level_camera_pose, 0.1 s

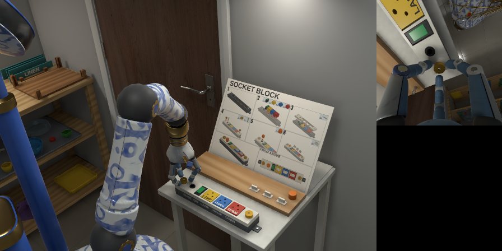R -101 875 1088, 0 100 0, -99 0 17, 33, tips 0 -25 146, 21 12 146, -21 13 146. Base. Camera 934, -5 52 85, 100 10 0
R475719522500600500401500517033t500500500i500500500m500500500 B500500500

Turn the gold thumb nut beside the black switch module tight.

R475719522500600500406500465033m499500500
